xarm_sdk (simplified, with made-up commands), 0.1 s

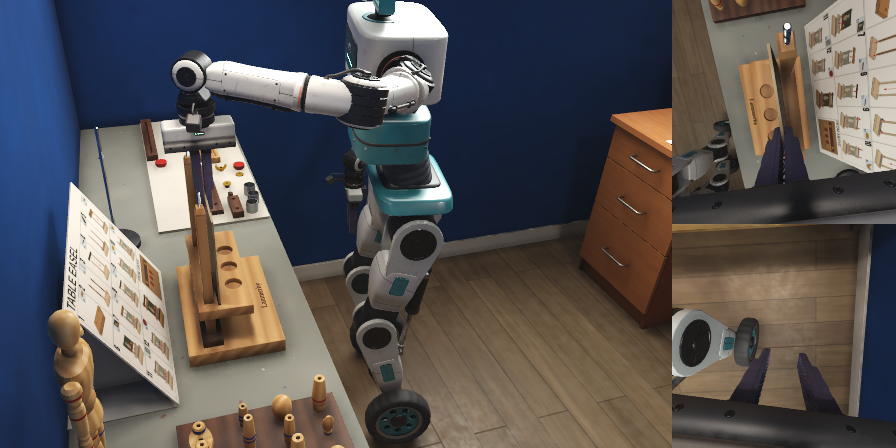R 71 -339 487, 0 0 -100, 0 -100 0, 42. L 484 468 1078, -1 5 -100, 98 18 0, 3. Base. Camera 363 1572 1728, -10 -84 -54, -99 11 3
right.set_servo_cartesian([71.1, -339.4, 487.1, -179.9, 0.1, 0.1])
right.set_gripper_position(282)
left.set_servo_cartesian([484.0, 468.1, 1078.2, -180.0, -2.8, 100.6])
left.set_gripper_position(21)
base.move(0.0, 0.0, 0.0)

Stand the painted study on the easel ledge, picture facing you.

right.set_servo_cartesian([70.9, -339.7, 487.1, -179.9, 0.1, 0.1])
left.set_servo_cartesian([483.7, 470.7, 1073.2, -180.2, -0.8, 100.6])
left.set_gripper_position(1)
base.move(0.0, -0.1, 0.0)
